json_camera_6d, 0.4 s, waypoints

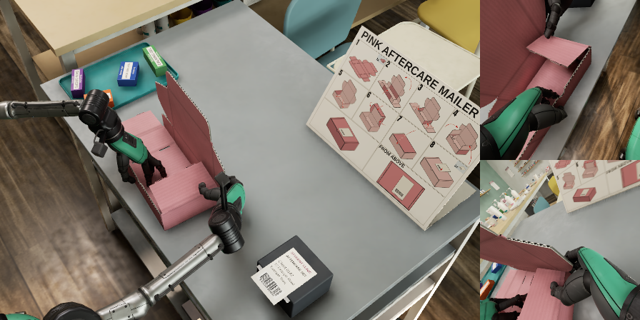R -71 59 1236, -64 -22 74, 77 -26 59, 34, tips 19 30 122, 21 80 126, 4 78 125, -13 82 122, -27 83 109. L -279 46 1301, -33 69 65, -93 -13 -33, 46, tips 24 -63 112, 21 -106 124, -7 -141 112, -12 -108 121, -29 -101 104. Base. Camera 1895, 0 -63 -78
{"right": {"position": [-0.071, 0.059, 1.236], "rotation": [-0.064, -0.941, -0.332, 0.766, -0.260, 0.588], "gripper": 0.034, "thumb": [0.019, 0.030, 0.122], "index": [0.021, 0.080, 0.126], "middle": [0.004, 0.078, 0.125], "ring": [-0.013, 0.082, 0.122], "little": [-0.027, 0.083, 0.109]}, "left": {"position": [-0.279, 0.046, 1.301], "rotation": [0.142, 0.711, -0.688, -0.934, -0.133, -0.330], "gripper": 0.046, "thumb": [0.024, -0.063, 0.112], "index": [0.021, -0.106, 0.124], "middle": [-0.007, -0.141, 0.112], "ring": [-0.012, -0.108, 0.121], "little": [-0.029, -0.101, 0.104]}, "base": [0.000, 0.000, 0.000]}

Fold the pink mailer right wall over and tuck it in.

{"right": {"position": [-0.072, 0.064, 1.247], "rotation": [-0.055, -0.933, -0.356, 0.820, -0.245, 0.516], "gripper": 0.027, "thumb": [0.015, 0.031, 0.123], "index": [0.021, 0.079, 0.125], "middle": [0.004, 0.068, 0.125], "ring": [-0.013, 0.079, 0.122], "little": [-0.027, 0.073, 0.109]}, "left": {"position": [-0.281, 0.052, 1.309], "rotation": [0.140, 0.701, -0.700, -0.920, -0.168, -0.353], "gripper": 0.042, "thumb": [0.022, -0.065, 0.110], "index": [0.021, -0.106, 0.124], "middle": [-0.004, -0.139, 0.114], "ring": [-0.012, -0.110, 0.121], "little": [-0.029, -0.104, 0.102]}, "base": [0.000, 0.000, 0.000]}
